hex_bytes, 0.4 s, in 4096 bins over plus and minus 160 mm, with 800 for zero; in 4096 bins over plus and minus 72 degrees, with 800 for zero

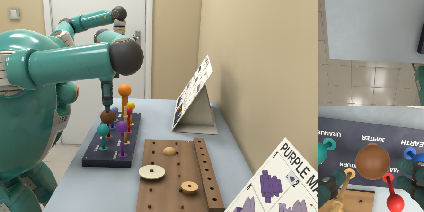R -180 360 1066, 1 100 0, -15 0 99, 61, tips 0 -39 146, 12 38 147, -12 39 147. L -186 291 1503, 0 100 0, -1 0 -100, 126, tips 0 75 145, 12 -74 147, -12 -74 147. Base. Camera 508, 1 32 95, 100 -3 0

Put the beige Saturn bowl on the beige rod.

67457B5887FD7FC7DA82C800800800800800800800800800800800800800800800000800800800800800800800800800800800800
